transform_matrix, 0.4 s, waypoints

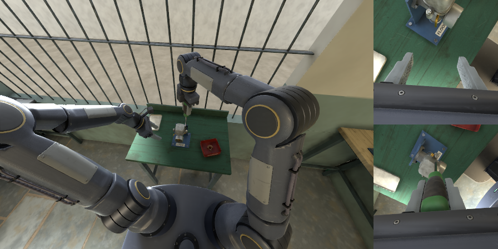R 466 80 1101, 0 5 -100, -78 -63 -3, 29. L 404 234 965, 24 -44 -86, -87 -49 0, 70. Base. Head 9 52. Camera 47 14 1533, 61 9 -79, 15 -99 0
right matrix: 0.630 -0.777 -0.002 0.466 -0.776 -0.629 0.046 0.080 -0.036 -0.027 -0.999 1.101; gripper: 0.029
left matrix: 0.422 -0.873 0.244 0.404 -0.755 -0.487 -0.439 0.234 0.502 0.001 -0.865 0.965; gripper: 0.070
base: 0.000 0.000 0.000
head: 0.155 0.907

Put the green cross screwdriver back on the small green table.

right matrix: 0.918 -0.389 -0.078 0.449 -0.317 -0.836 0.448 0.062 -0.239 -0.386 -0.891 1.106; gripper: 0.019
left matrix: 0.284 -0.928 0.239 0.402 -0.727 -0.371 -0.577 0.183 0.625 -0.010 -0.781 1.035; gripper: 0.052
